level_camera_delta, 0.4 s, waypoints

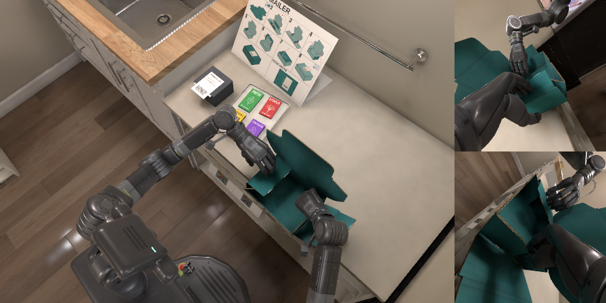R 182 1159 373, 31 88 35, -69 -5 72, 0, tips 15 38 125, 20 54 126, 4 50 125, -12 47 120, -27 55 109. L 13 1118 497, 20 96 -18, -70 27 66, 54, tips 15 -12 124, 21 -81 126, 4 -81 125, -12 -82 122, -28 -84 109. Base. Camera 1979, -8 89 45, 100 9 0

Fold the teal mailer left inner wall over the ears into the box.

R499502501500499500507t500496499i499506499m500506500r500507500l500506500 L501510500502499503502t500500500i500497500m499499501r500500500 B500500500
